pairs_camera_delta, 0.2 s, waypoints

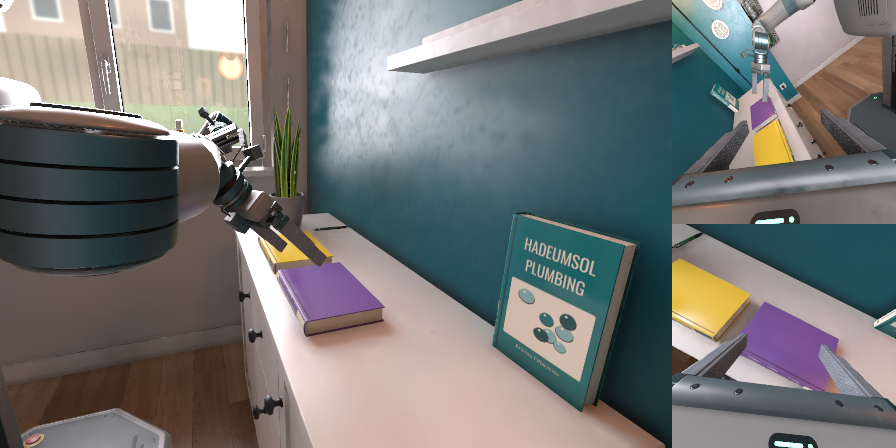R -77 54 704, 56 60 58, 64 13 -76, 128. L -336 -186 1034, 28 63 -72, -91 41 0, 128. Camera 361, 2 -96 -27

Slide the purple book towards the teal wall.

R: position x=-20 y=+19 z=+9 rotation rx=-3.2 ry=-9.8 rz=-1.5 | L: position x=+0 y=+0 z=+0 rotation rx=+0.0 ry=+0.0 rz=-0.1
